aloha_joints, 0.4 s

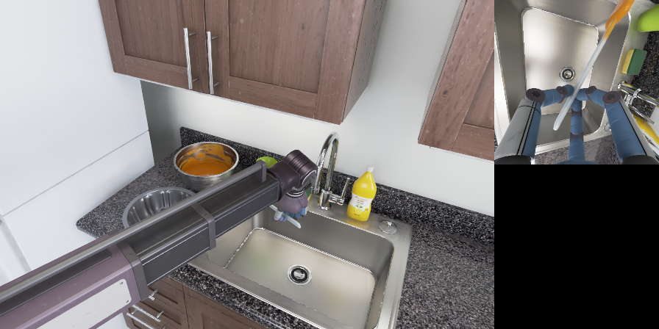R joints 20 127 163 15 -77 -1, 810 -206 1069, 30 17 -94, 90 -37 22, 2, tips 0 -13 144, 3 5 141, -7 4 143. Torso joints 820. Camera 92 -447 1759, 73 39 -56, 48 -88 1
[0.345, 0.127, 0.163, 0.268, -1.344, -0.011, 0.01, 0.000, -0.013, 0.144, 0.003, 0.005, 0.141, -0.007, 0.004, 0.143, 0.820]

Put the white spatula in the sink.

[0.380, 0.138, 0.172, 0.234, -1.533, 0.129, 0.01, 0.000, 0.004, 0.134, -0.009, -0.005, 0.130, 0.010, -0.006, 0.129, 0.820]
